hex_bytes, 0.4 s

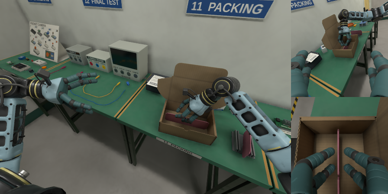R 166 439 362, -48 87 15, 30 0 95, 16, tips 19 -16 131, 19 16 131, -19 16 131, -19 -16 131. L -191 273 325, 96 22 15, 8 30 -95, 112, tips 19 66 131, 19 -66 131, -19 -66 131, -19 66 131. Base. Camera 503, 0 67 74, 100 0 0

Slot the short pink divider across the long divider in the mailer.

7E17BE5D06BD7D0A88D8D8008008008008008008008008008008008007FC7FE7FD800800800000800800800800800800800800800800800800800800800
